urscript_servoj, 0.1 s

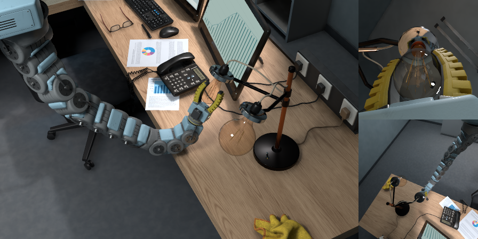R joints 54 10 -13 3 -40 34 -133, 693 -177 284, 49 1 87, -48 84 26, 50. Torso joints 265. Base. Camera 58 -1334 1541, 27 62 -73, 91 -42 -3
servoj([0.9461, 0.1805, -0.2322, 0.0512, -0.6992, 0.5954, -2.3127])
rq_move(116)
set_torso([0.265])
set_base([0.000, 0.000, 0.0000])

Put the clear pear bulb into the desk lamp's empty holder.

servoj([1.0850, 0.1909, -0.2825, 0.0122, -0.8042, 0.6087, -1.9353])
rq_move(142)
